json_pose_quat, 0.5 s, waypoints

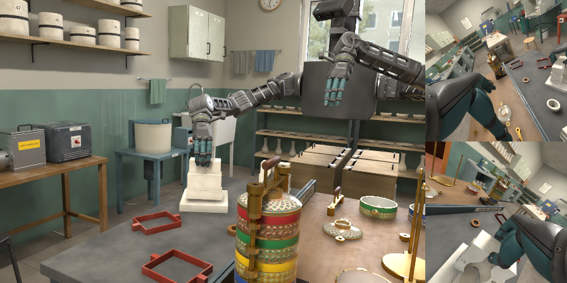R 779 -274 159, 11 9 -99, 84 52 14, 25, tips 15 25 124, 20 65 126, 4 65 125, -13 64 121. L 574 68 367, 4 -8 -100, -99 -10 -4, 96, tips 15 12 123, 21 -106 124, 4 -106 125, -13 -107 122. Base. Camera 1719 272 424, -86 -48 -18, -49 87 3
{"right": {"position": [0.779, -0.274, 0.159], "rotation": [0.025, 0.486, 0.871, 0.067], "gripper": 0.025, "thumb": [0.015, 0.025, 0.124], "index": [0.020, 0.065, 0.126], "middle": [0.004, 0.065, 0.125], "ring": [-0.013, 0.064, 0.121]}, "left": {"position": [0.574, 0.068, 0.367], "rotation": [0.014, 0.739, -0.672, 0.042], "gripper": 0.096, "thumb": [0.015, 0.012, 0.123], "index": [0.021, -0.106, 0.124], "middle": [0.004, -0.106, 0.125], "ring": [-0.013, -0.107, 0.122]}, "base": [0.000, 0.000, 0.000]}

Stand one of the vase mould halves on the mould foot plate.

{"right": {"position": [0.775, -0.276, 0.153], "rotation": [0.021, 0.491, 0.868, 0.065], "gripper": 0.010, "thumb": [0.016, 0.064, 0.107], "index": [0.020, 0.041, 0.116], "middle": [0.004, 0.055, 0.121], "ring": [-0.012, 0.059, 0.120]}, "left": {"position": [0.574, 0.067, 0.368]}}
